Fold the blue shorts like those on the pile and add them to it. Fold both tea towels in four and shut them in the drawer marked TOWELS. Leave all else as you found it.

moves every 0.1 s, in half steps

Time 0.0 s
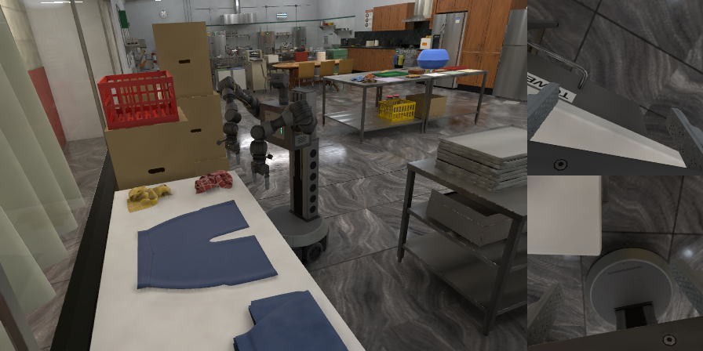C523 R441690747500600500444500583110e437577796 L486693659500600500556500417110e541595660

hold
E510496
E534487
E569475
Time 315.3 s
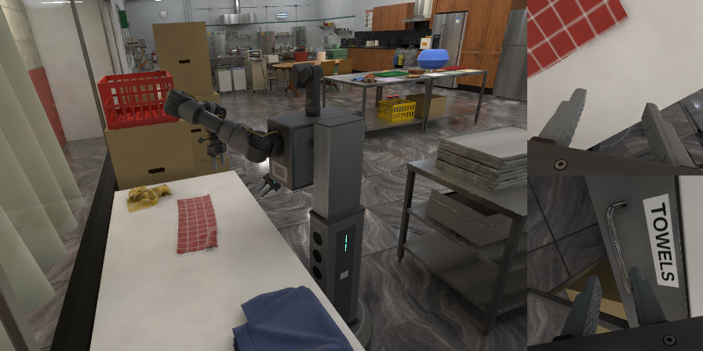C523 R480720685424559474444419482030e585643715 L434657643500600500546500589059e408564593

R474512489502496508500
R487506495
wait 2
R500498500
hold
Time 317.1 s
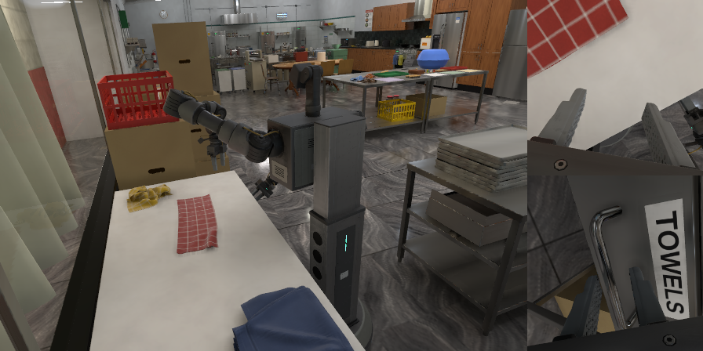C523 R468726680423557473446418481030e573650708 L434657643500600500546500589059e408564593

hold
hold
R500500500500500500485
hold
hold
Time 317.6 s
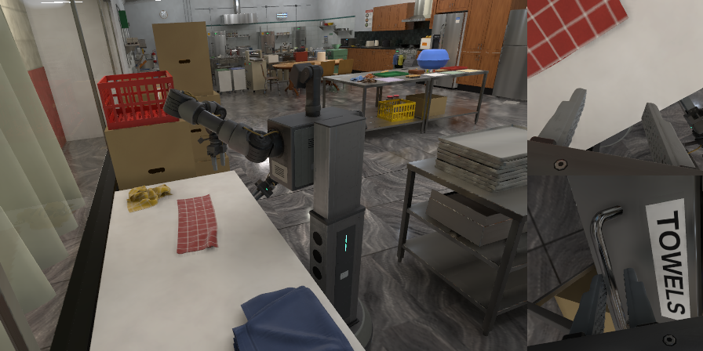C523 R468727680423557473446418481015e573651707 L434657643500600500546500589059e408564593

hold
R500500500500500500485
hold
hold
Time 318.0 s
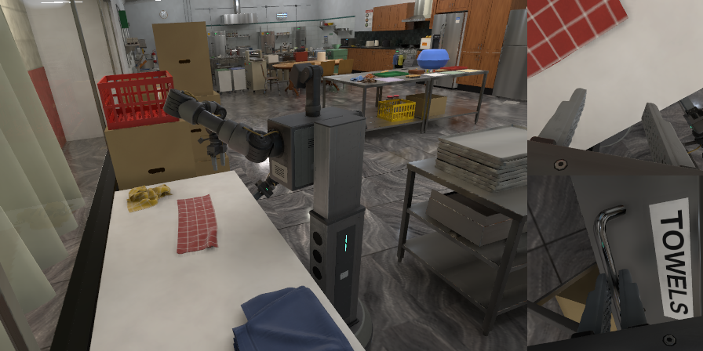C523 R468727680423558473445418481010e573651707 L434657643500600500546500589059e408564593

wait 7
R502496501
R505496503
R513496505
R519496507
R527496509
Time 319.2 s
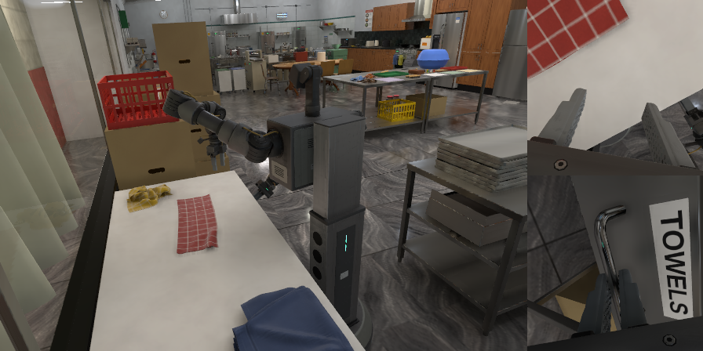C523 R469727680423558473446418481010e574651708 L434657643500600500546500589059e408564593

R532496512
R538496514
R540496515 L504498500
R540496515e530488516
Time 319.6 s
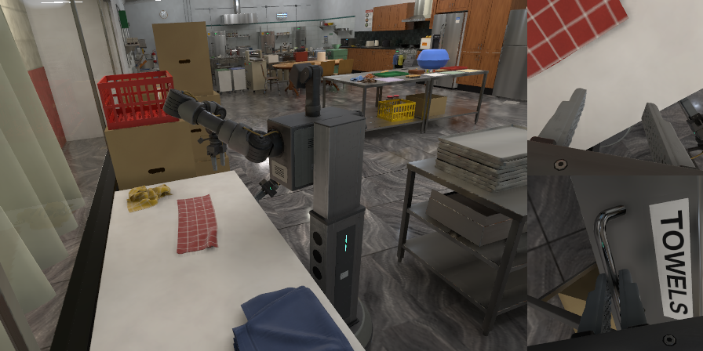C523 R475727683423558473446418481010e579650710 L434657643500600500546500589059e408564593

R540496515
R544496517
R548496517 L501498498
R553496520
